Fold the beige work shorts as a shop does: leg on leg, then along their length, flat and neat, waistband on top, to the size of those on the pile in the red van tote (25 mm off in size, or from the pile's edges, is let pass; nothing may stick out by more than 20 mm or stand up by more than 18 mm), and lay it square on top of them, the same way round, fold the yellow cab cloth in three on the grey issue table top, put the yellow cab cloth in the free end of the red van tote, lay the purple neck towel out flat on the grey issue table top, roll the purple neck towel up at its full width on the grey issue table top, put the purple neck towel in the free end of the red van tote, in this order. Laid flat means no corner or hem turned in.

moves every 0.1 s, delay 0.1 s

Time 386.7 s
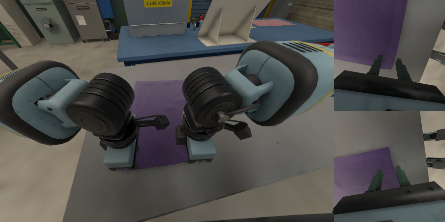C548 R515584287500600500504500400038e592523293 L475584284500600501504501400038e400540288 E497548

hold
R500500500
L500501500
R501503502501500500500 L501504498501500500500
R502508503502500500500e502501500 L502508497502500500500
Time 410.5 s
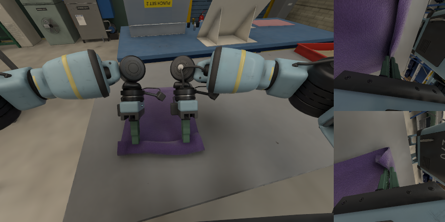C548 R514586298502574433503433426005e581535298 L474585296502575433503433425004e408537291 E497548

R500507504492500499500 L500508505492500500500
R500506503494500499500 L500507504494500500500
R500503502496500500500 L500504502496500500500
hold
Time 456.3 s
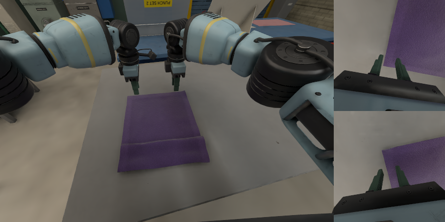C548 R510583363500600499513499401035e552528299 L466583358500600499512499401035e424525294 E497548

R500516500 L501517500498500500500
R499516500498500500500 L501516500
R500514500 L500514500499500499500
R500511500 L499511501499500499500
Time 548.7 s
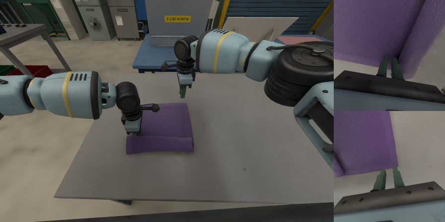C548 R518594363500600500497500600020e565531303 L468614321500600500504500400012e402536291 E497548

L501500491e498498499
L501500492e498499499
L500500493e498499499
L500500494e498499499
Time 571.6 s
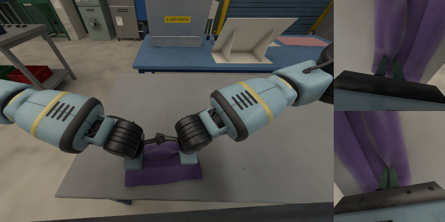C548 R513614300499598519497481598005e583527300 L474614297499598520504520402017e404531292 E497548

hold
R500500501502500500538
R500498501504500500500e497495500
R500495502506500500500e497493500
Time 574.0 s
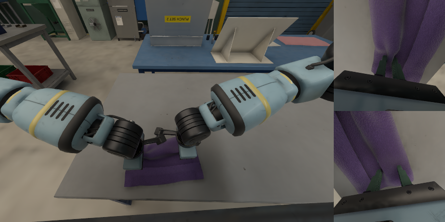C548 R513613304499598518496482598043e583526299 L474613297499598521504521402017e404530292 E497548

R500502500499500500500
hold
hold
R500502502502500500493
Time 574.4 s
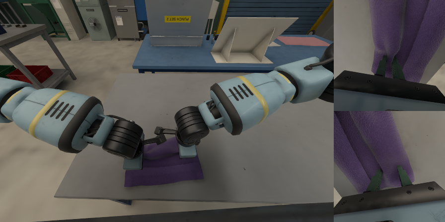C548 R513613304499599516497484599043e583526299 L474613297499598521504521402017e404530292 E497548

R500502505504500500500
hold
R500501502501500500494
hold
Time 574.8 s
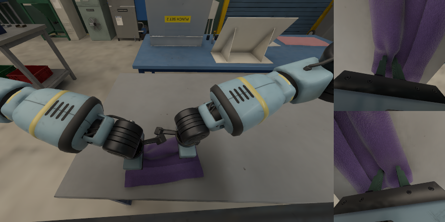C548 R513613305499598520497480598036e583526299 L474613297499598521504521402017e404530292 E497548

hold
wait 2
R501502502502500500493
R500502504505500500500
R500501504505500500493e495496500
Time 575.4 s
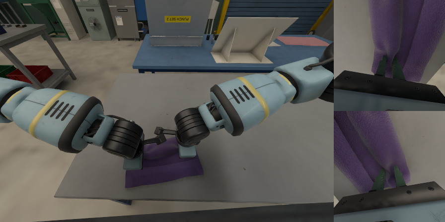C548 R513613305499598521497479598025e583526299 L474613297499598521504521402017e404530292 E497548

R500501504504500500500
R501502502503500500493
R501501502
R501502501500500499495
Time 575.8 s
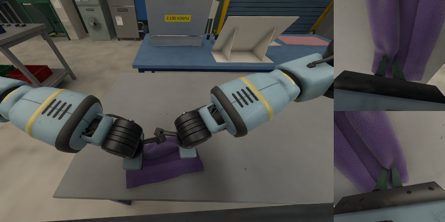C548 R513612306498596527496473596014e582523299 L474612296499598521504521402017e404529291 E497548

hold
R501501501500501500496
hold
hold
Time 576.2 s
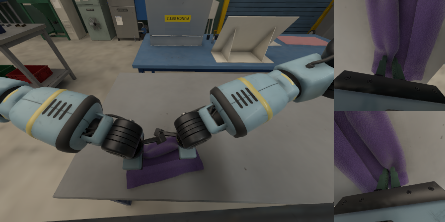C548 R513612306499596527497473596009e582523299 L474612296499598521504521402017e404529291 E497548

hold
R501499501499500499500 L499500501499500500490
R501496501 L499497502
R501493501498500500500e501491498 L498494503499500500493e500492498
R501491500496500500500e502490497 L498491504499500500493
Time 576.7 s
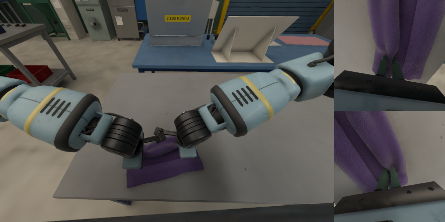C548 R513611306499597526497474596008e582523299 L474611297500598520504520402014e403528291 E497548

R501489499496500499500e503493498 L499489505498500500493
R501490497495500499500e504496498 L499490504
R500488499496500500500 L499487506499500500500
R501493497496500500500 L499492504498500500500
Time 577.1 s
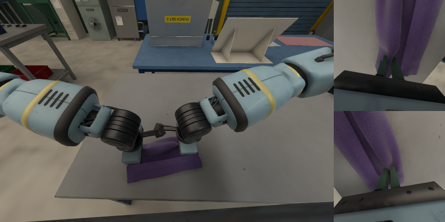C548 R513608306499598521496479598008e583521298 L473608299500598518504518402014e402526290 E497548

R500492498497500500500 L500492504498500500500
R501494498497501499500 L500495502
L500497502
R500499500499500500500
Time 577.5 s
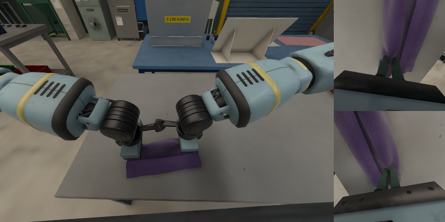C548 R514605305499599515497485599008e585520297 L473605300500599515504515401014e401525290 E497548

hold
R500500500
hold
hold
R500496501499500500500 L500495501499501500500
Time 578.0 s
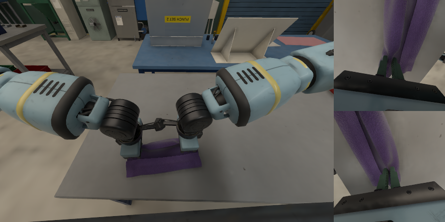C548 R514605305499599515497485599008e585520297 L473605301500599515504515401014e401525290 E497548

R500491502 L500491503498501500500
R500487504498500500500 L499487505498500500500
R500485505497500499500 L499485506498500500500
R500482506497500499500 L500482508497500500500
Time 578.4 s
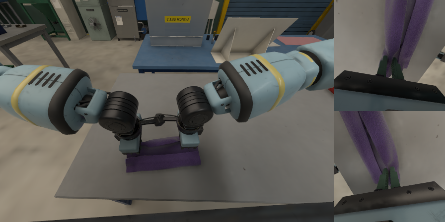C548 R514601306499599512497488599008e586518297 L473601302500599513503513401014e401523289 E497548

R499481507496500500500 L500481509496500500500
R500480509496500500500 L499480510496500500500
R500479510497500500500e501489496 L499479511497500500500
R499479510497500500500e500491497 L499479512497500500500
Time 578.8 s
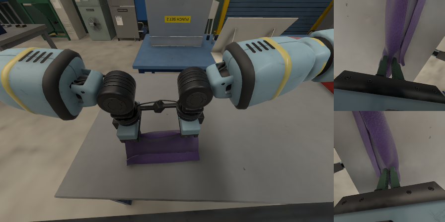C548 R514592309499600507496493600008e587516295 L473592306500600507503507400014e400520288 E497548

R499479511497500499500e499493498 L500479512497500500500
R500480512497500499500e500494498 L500480513
R499481512498500500500 L500480513498500500500
R499483511498501500500 L499482512497500500500
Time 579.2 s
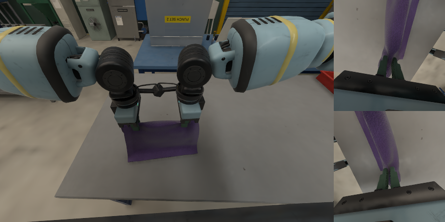C548 R513583314500600503496497600008e587512294 L473583312500600504503504400014e400517287 E497548

R499485510 L499485511e505493500
R500487510498500500500 L499487510499500500500
R500490508 L500490507499500500500
R500495504 L500494504
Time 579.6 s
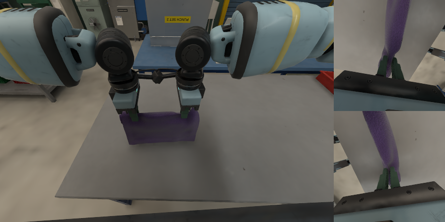C548 R513577319499600500497500600008e586511294 L472577316500600501504501400014e402515287 E497548

hold
L500500500
hold
hold
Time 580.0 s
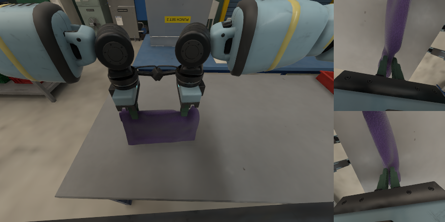C548 R513576319499600500497500600008e586511294 L472576317500600501503501400014e402514287 E497548

hold
hold
hold
hold
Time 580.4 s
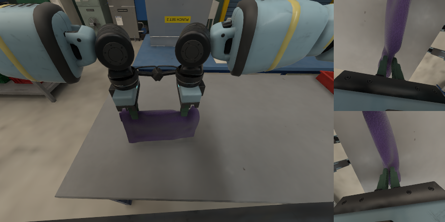C548 R513576319499600500497500600008e586511294 L472576317500600501503501400014e402514287 E497548

hold
hold
hold
hold
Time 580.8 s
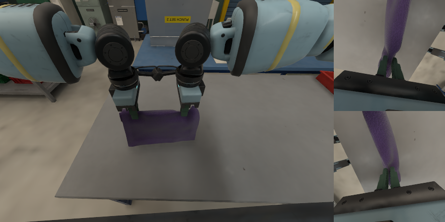C548 R513576319499600500497500600008e586511294 L472576317500600501503501400014e402514287 E497548

hold
hold
hold
hold
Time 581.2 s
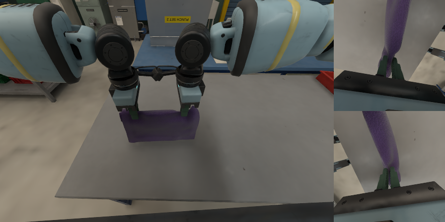C548 R513576319499600500497500600008e586511294 L472576317500600501503501400014e402514287 E497548

hold
hold
hold
L500500500499500500500
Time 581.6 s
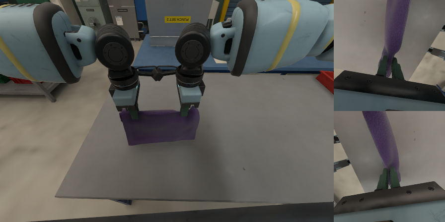C548 R513576319499600500497500600008e586511294 L472576317500600501503501400014e402514287 E497548

hold
hold
hold
hold
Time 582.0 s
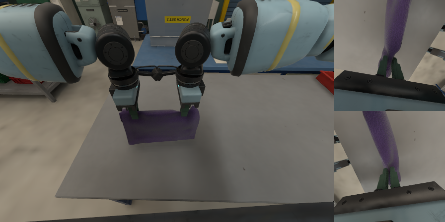C548 R513576319499600500497500600008e586511294 L472576317500600500504500400014e402515287 E497548

hold
hold
hold
hold
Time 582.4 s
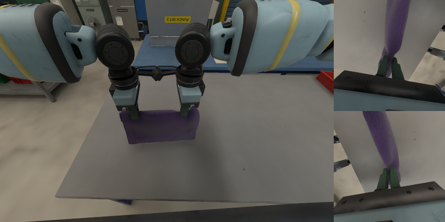C548 R513576319499600500497500600008e586511294 L472576317500600500504500400014e402515287 E497548

hold
hold
hold
hold
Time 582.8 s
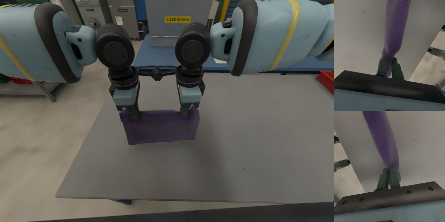C548 R513576319499600500497500600008e586511294 L472576317500600500504500400014e402515287 E497548

R500502497 L500502497
R500505494 L500505494
R501506491 L500506491
R501507489 L500507489
R501507487 L501507486
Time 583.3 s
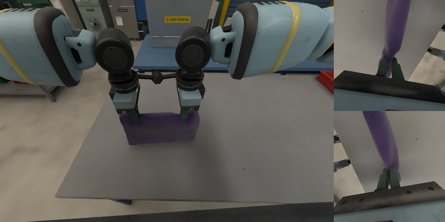C548 R513578317500600500497500600008e586511294 L472578315500600500504500400014e402515287 E497548

R501506486 L501506485
R501505484 L501505484
R501505482e502496498 L501505482e498497497
R501505481 L501505481
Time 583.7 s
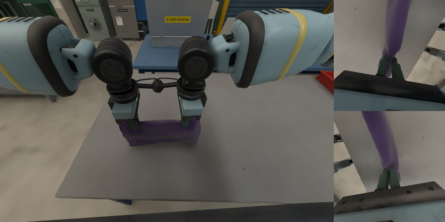C548 R514581311500600500497500600008e588512294 L473581308500600500504500400014e400516287 E497548

R501505480 L500506480
R501506480 L501507481
R501508481 L501508481
R501510483 L501509482
